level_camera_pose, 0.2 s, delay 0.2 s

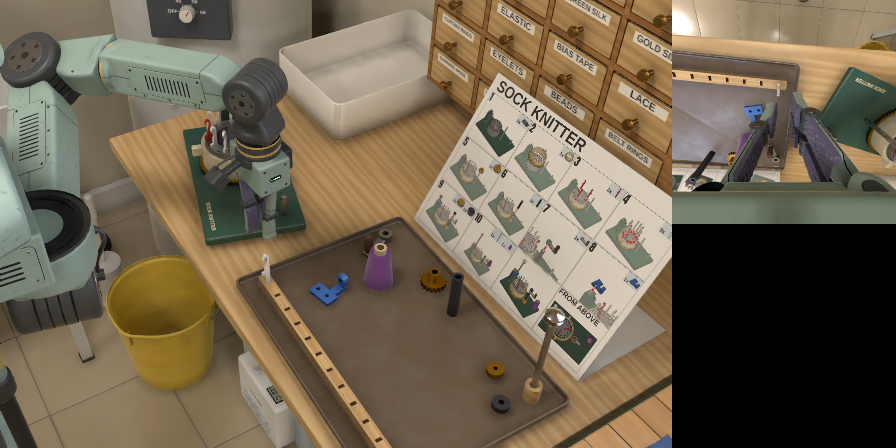R -98 873 940, 0 100 1, -58 -1 82, 17. Base. Camera 1016, 1 68 73, 100 -2 0
R475718485500600501442499582017 B500500500

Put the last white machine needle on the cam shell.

R475725482500600500451500587017
